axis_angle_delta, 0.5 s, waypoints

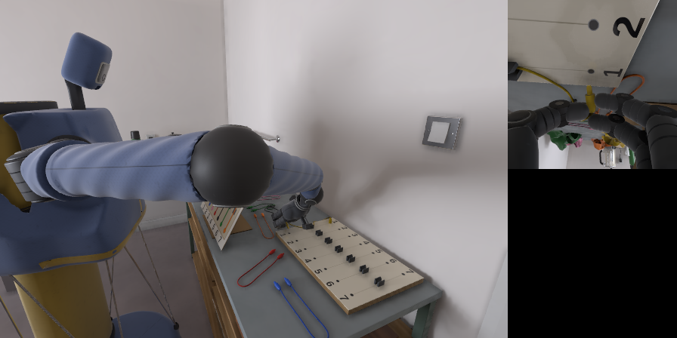R 762 -18 57, -16 64 -75, -97 -25 -1, 2, tips 0 -16 158, 15 12 161, -15 5 160. Base. Camera 519 -889 566, 13 95 -29, 99 -14 -1

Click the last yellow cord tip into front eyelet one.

position: -0.1 -0.5 -0.7; rotation: 0.95 0.30 0.01 6.0; gripper: 0.0; thumb: 0.0 0.2 -0.1; index: 0.0 -0.3 -0.2; middle: 0.0 -0.1 -0.1
base: 0.0 0.0 0.0
